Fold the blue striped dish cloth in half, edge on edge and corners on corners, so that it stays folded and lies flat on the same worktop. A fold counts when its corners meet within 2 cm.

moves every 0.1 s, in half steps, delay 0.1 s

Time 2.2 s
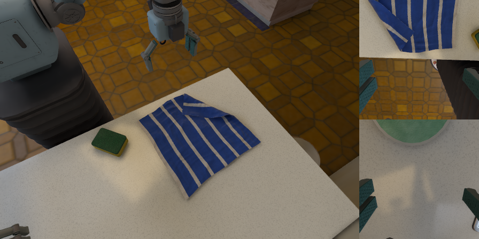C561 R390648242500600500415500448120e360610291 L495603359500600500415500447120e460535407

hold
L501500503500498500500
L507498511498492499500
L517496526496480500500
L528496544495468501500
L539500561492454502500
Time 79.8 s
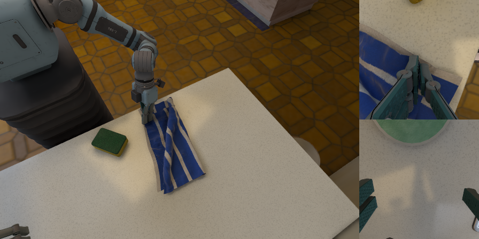C561 R390648242500600500415500447120e360610291 L468668349491594467429517568001e464642421

hold
L500498500
L501492503
L501482505
L500474509
L497472514
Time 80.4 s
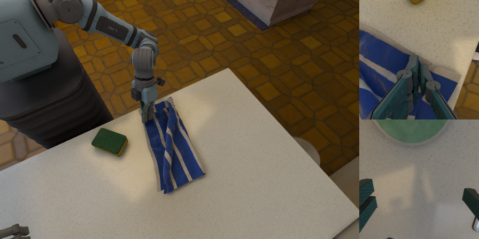C561 R390648242500600500415500447120e360610291 L468665350492594467429517568001e465640421

L493476521499504502500
L491482527499506502500
L488492530502506501500
L488500530502506501500
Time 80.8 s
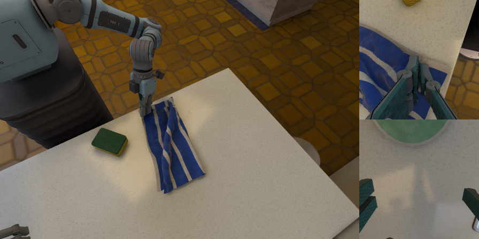C561 R390648242500600500415500447120e360610290 L467661355491594467430517570001e471630430

L487508527500506500500
L487512523499506502500
L488516516499506502500
L492520509501506503500
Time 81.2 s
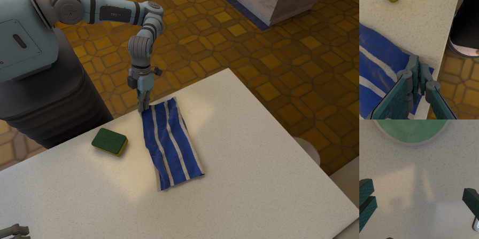C561 R390648242500600500415500448120e360610290 L464663360489594467433518572001e473620438

L495518504
L497514501500502500500
hold
hold
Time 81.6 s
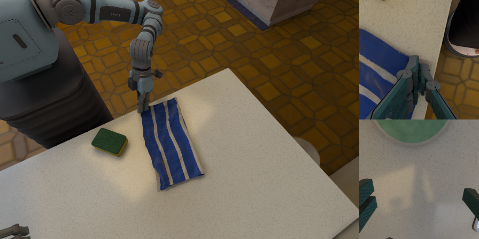C561 R390648242500600500415500448120e360610291 L463666361488594467434517574001e472621439

hold
L500506500
L498510499500500500511
L495508501501494503500
L489500503502486504521
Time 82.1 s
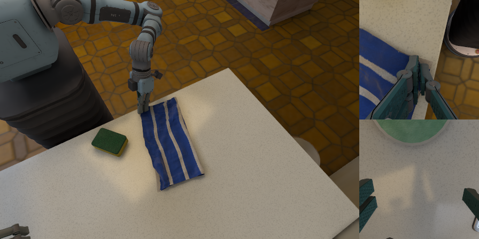C561 R390648242500600500415500447120e360610291 L463667360488594467434517573007e471623439

L489498503503478506500
L489498503504472509511
L489496503503472511500
L489494503504476509507
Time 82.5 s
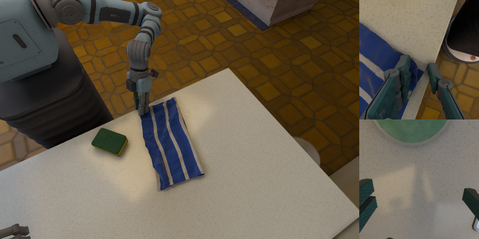C561 R390648242500600500415500447120e360610291 L461667361489594468424513564032e471623439

L492486502501486505500
L496476502501494503506
L502464504502500501500
L509458505504500500509
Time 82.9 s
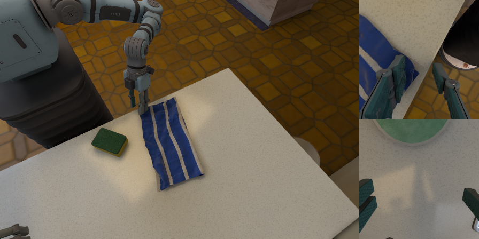C561 R390648242500600500415500447120e360610291 L460664362489594468416509554046e472619439

L520454509509500500500
L528458516512500502507
L530466517512502502500
L523476513509502500500
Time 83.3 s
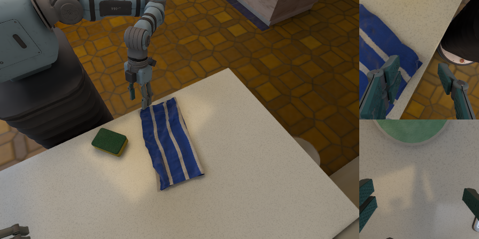C561 R390648242500600500415500447120e360610291 L464654364488596474416504555060e477609438

L512486507505500499500
L504494505
hold
hold
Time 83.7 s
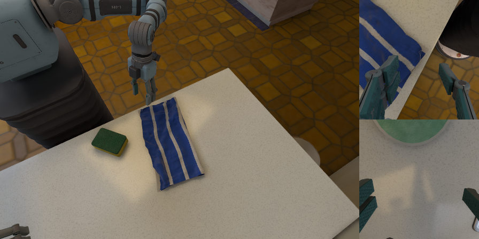C561 R390648242500600500415500447120e360610291 L467652365488597478416503555060e477608437

L500510491498506499487
L502520480495512497465
L503530470491518495500
L504534465491522492462
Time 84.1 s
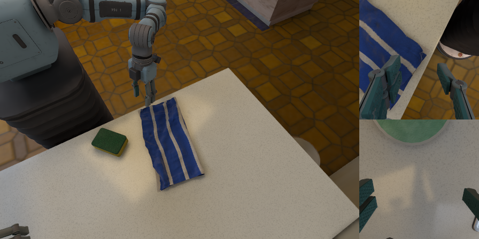C561 R390648242500600500415500447120e360610291 L467654363488596476420505559039e475620433

L502534464491520492500
L499534469492518493500
L498530483494512494500
L498526492
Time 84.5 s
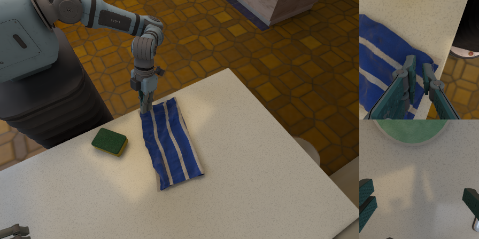C561 R390648242500600500415500447120e360610291 L467662356488595472429511570010e470633427

L498524499
L497520501
L497516501
L499512502
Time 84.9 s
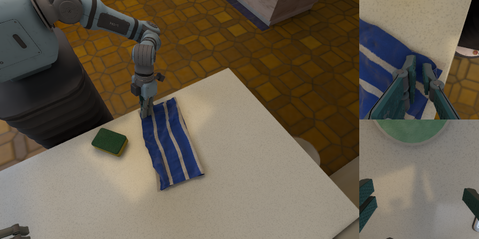C561 R390648242500600500415500447120e360610291 L467667356488595471430513570010e467636427

L499506502
L500502500500500500497
L500502500
hold
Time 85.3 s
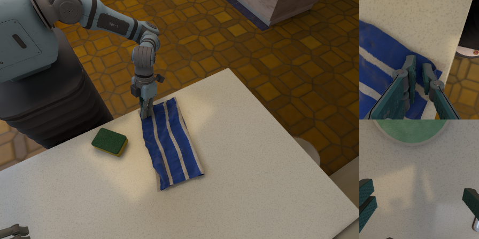C561 R390648242500600500415500447120e360610291 L467668356489595471430513570008e467636428

L500502500500500500505
hold
hold
L500502500
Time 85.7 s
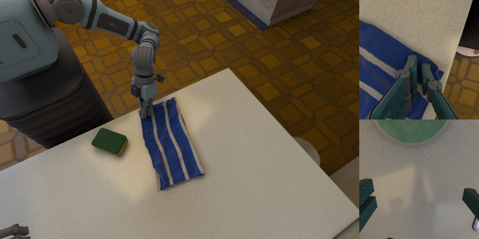C561 R390648242500600500415500447120e360610291 L466668356489595471430513570007e467636428

hold
L499502502499498502509
L498502503501496503500
L495502504502492504509
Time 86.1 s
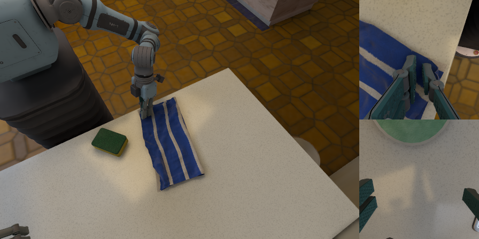C561 R390648242500600500415500447120e360610291 L466667356489595471430513570014e467636428

L494502503501484505500
L494502503501480505507
L495500501501480505500
L495502501501484505507
